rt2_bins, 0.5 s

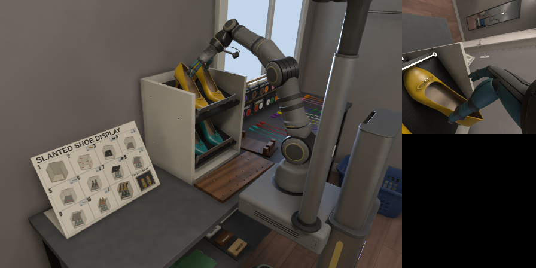R 534 1 468, 53 0 -85, 0 100 0, 81, tips 13 -10 103, 20 89 104, 6 89 105. Base. Camera -243 882 773, 58 -68 -45, -75 -66 2

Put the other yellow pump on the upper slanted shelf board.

0 72 128 190 128 128 128 0 128 128 128 128 128 128 128 128 128 128 128 128
